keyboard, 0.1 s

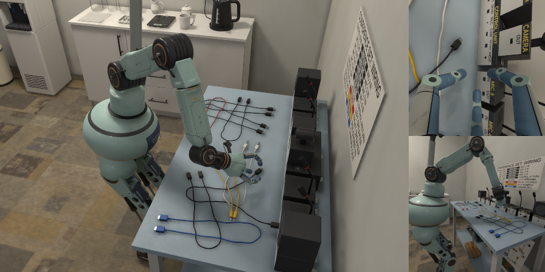R 188 933 962, 77 57 28, 62 -56 -56, 45, tips 0 -31 146, 27 15 146, -27 16 146. Base. Camera 1027, 0 62 78, 100 0 0

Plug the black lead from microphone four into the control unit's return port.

> a6 f5 w15 i2 q2 j1 x1
